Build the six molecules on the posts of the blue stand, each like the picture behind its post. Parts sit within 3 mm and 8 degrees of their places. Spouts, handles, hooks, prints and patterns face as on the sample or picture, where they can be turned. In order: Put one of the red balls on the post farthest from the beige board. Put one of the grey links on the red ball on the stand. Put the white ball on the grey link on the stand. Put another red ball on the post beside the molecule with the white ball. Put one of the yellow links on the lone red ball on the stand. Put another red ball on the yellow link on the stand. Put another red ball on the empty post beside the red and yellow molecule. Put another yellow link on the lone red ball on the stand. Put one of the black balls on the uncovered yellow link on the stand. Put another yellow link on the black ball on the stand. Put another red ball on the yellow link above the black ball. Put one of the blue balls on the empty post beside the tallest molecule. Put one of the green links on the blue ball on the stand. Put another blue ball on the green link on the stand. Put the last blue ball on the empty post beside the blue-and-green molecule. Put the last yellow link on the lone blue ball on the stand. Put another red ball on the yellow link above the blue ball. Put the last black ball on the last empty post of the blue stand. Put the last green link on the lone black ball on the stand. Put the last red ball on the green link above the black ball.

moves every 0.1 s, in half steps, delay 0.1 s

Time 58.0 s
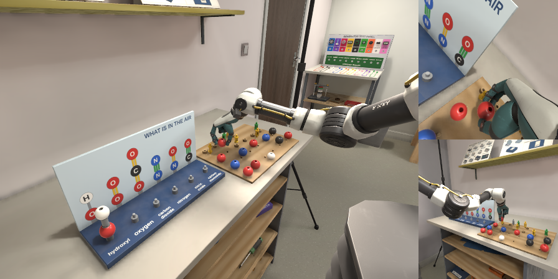C528 R508609456500600500408500539030t515525624i524570625m506570625r490541558l478541553e590565395

R438478390500480500500t502529490i498484496m500486495r500501499
R435484393498478501500r500501499
R432486395498478501500t502525492i498486496m500488496r500501499
R430488397500476500500t502519495i499489497m500491497r500501499l500500499
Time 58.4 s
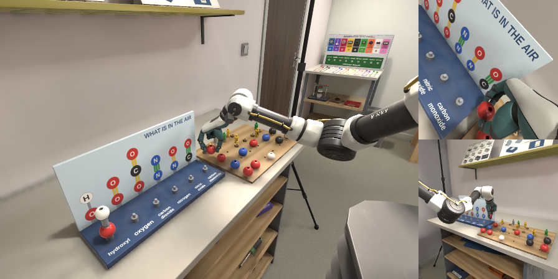C528 R496605436500600500404500527030t514525624i524570625m506570625r490542556l478542551e587572389

R429490398500476500500r499502499
R426492398500474500500
R426494398498474501500
R426496400500476500500
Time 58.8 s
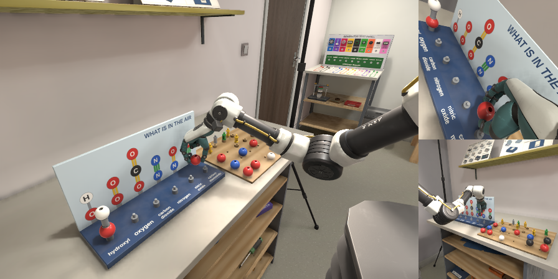C528 R482604416500600500401500511031t514524624i524569625m506570625r490543555l478542550e573579378

R424496402500476500500
R421498401500478500500
R423498403500478500500t503521494
R423498403500480500500
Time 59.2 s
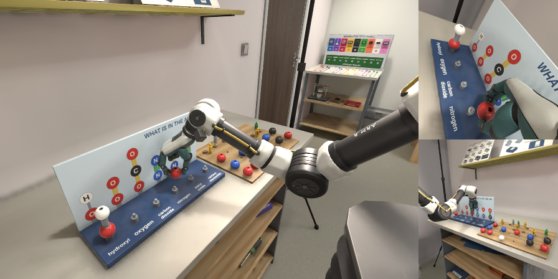C528 R469604400500600500400500497030t514524624i524569625m506570625r489543555l478542550e557581364

R424498405500482500500
R425498406500486500500
R430500412500488500500
R438500424501492502500
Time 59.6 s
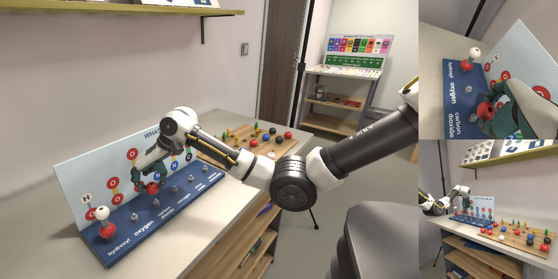C528 R452605379501600500401501484030t515524624i524570625m506570625r489543555l478542550e543578350

R452502438
R466502455500498503500
R479502471
R490500485500500500500
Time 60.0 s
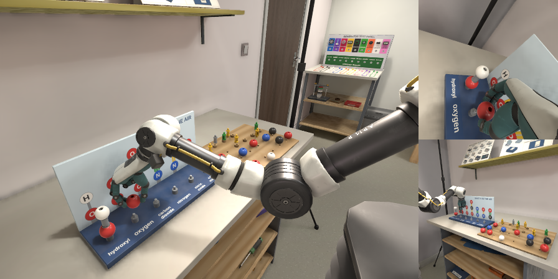C528 R443606369500600500402500480030t515524624i524570625m506570625r489543555l478542550e536573342

R496498493
hold
hold
hold
R505504496
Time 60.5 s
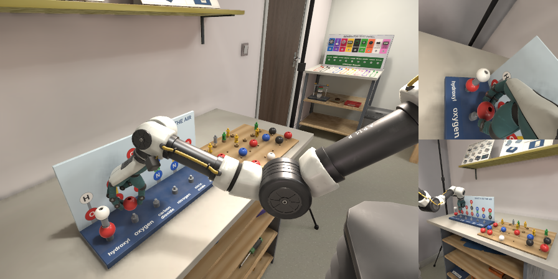C528 R441606368500600500402500481030t515524624i524570625m506570625r489543555l478542550e534572341

R507514496
R507524496
R506524498
R503520497
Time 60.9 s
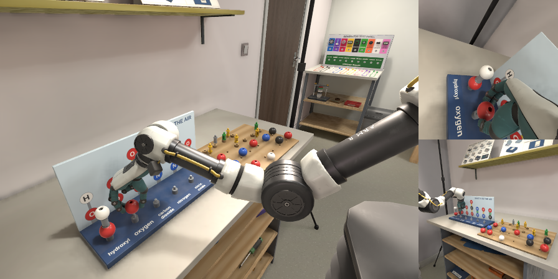C528 R442609367500600500402500481030t515524624i524570625m506570625r489543555l478542550e536574340

R500514497
R500510497
R502510499t504520494i498489497
R503510497
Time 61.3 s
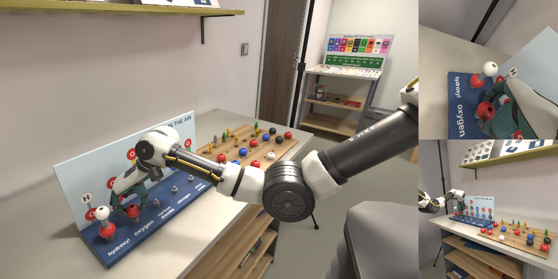C528 R442613367500600500402500481030t515524624i524570625m506570625r489543555l478542550e536574340

R503510497
hold
Rt502521494i498487497m500490497
Rt502524492i498486496m500489496
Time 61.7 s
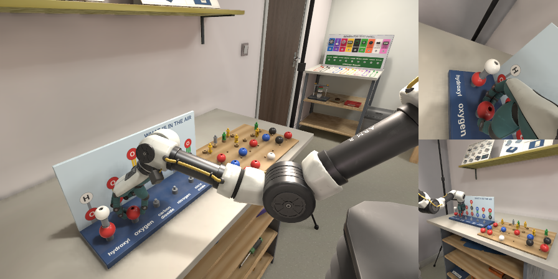C528 R442615367500600500402500481030t516525624i524570625m506569625r489543555l478542550e536575340

Rt502527491i498484496m499488496
Rt502529490m499487495
Rt501515496i499492498m500493498
Rt501500500i500499500m501500500
R502496499t501497500i500502500m501502500
Rt501496500i500504500m500504500
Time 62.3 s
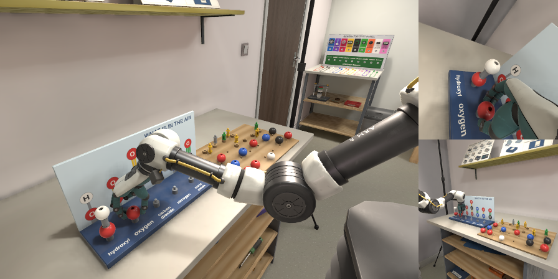C528 R442615367500600500402500481032t516524624i524571625m506570625r489543555l478542550e536575340

R502488496t500497500m500503500
R502474496
R503460500t499498500r500498504l501499503
R505452509r500499503
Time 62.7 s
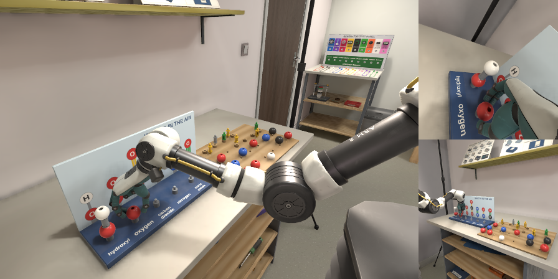C528 R443612367500600500402500481039t516520624i524575625m506574625r489543556l478542550e536575340

R519454526500502500500m500501500r500498507l501498506
R538460549500504500500r500499504l500499503
R558468571500508500500
R574476584500512500500r500500502l500500502
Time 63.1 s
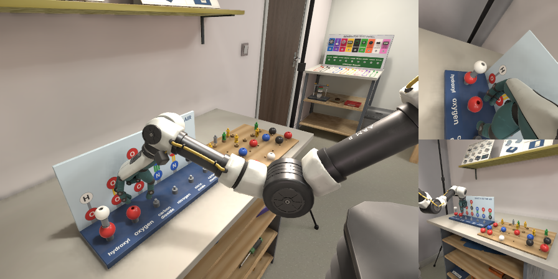C528 R447605374500600500402500482040t516519624i524575625m506575625r490541562l478540556e538575344

R584482589500516500500
R588490585500518500500r500500502
R588492585500522500500r500500502l501500502
R590496587500524500500
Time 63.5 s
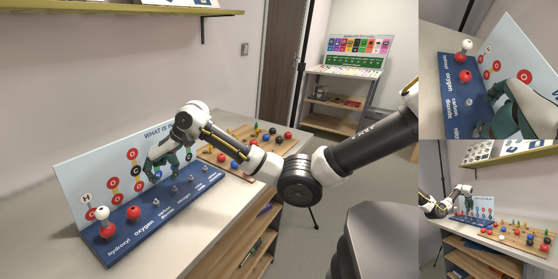C528 R463602391500600500400500493041t516519624i524575625m506575625r490541564l478539558e549580356

R588496588500526500500
R588500588500526500500r500499501
R585500591500528500500
R582502593500530500500
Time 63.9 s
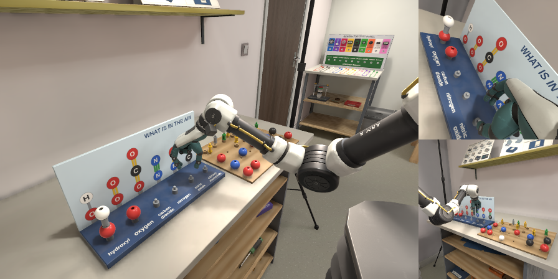C528 R480602409500600500401500511041t516519624i524575625m506575625r490541566l479539559e567582370

R577500597500530500500
R571502599502530499500
R562504607502530499500
R552506610500528500500
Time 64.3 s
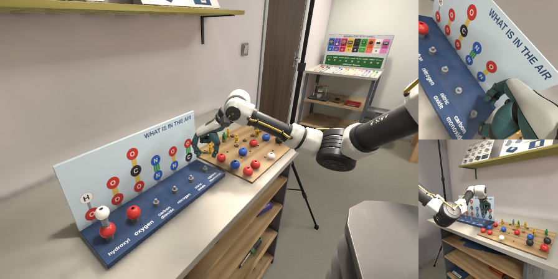C528 R495603428500600500405500531041t516519624i524575625m506575625r490540566l479539559e584577384

R536506613500524500500
R519508614500520500500
R499510602502516499500
R486510587502510499500
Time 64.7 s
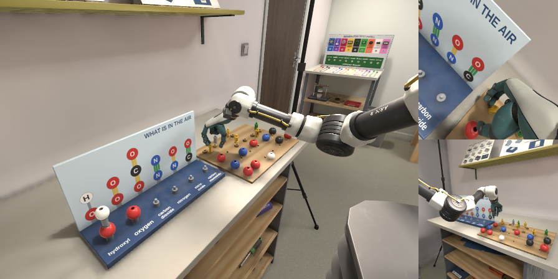C528 R501605451500600499411500545041t516519624i524575625m506575625r490540566l479539559e586570391

R478508562
R481506539
R486502517
R494498505
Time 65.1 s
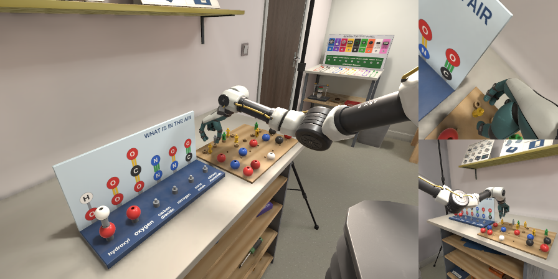C528 R497608463500600499412501548041t516519624i524575625m506575625r490540566l479539559e572565392

hold
hold
hold
hold
R499508496
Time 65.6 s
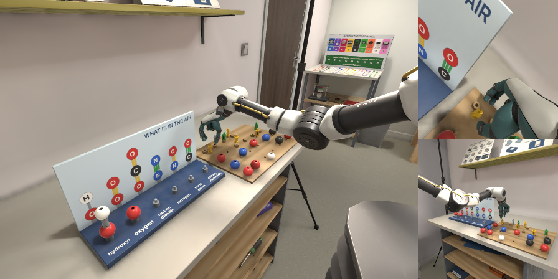C528 R497608464500600500412500548041t516519624i524575625m506575625r490540566l479539559e570564392

R499520496
R499532496
R500534497
R502532496
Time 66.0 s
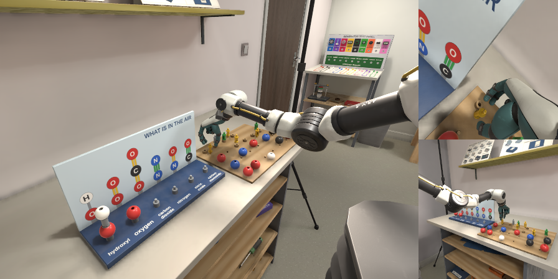C528 R496613463500600500412500548041t516519624i524575625m506575625r490540566l479539559e569564391

R502526496
R502518496
R502508496
R503502497
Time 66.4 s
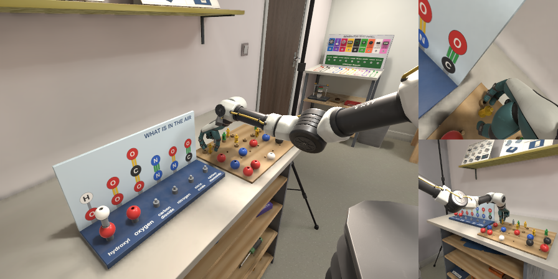C528 R496618463500600500412500548041t516519624i524575625m506575625r490540566l479539559e567565390

hold
hold
hold
Rt499511500i500489500m500489500
hold
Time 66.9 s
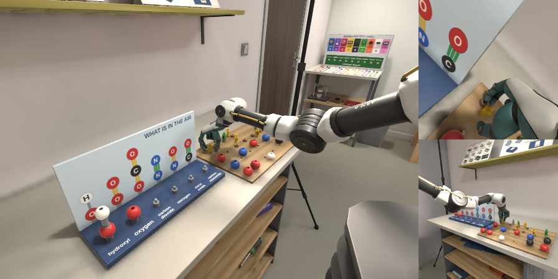C528 R496619463500600500412500548041t516519624i524575625m506575625r490540566l479539559e567565390

Rt500510500i500488500m500489500
Rt500509500i500495500
Rt500502500i500495500m500496500
Rt500502500i500496500m500496500
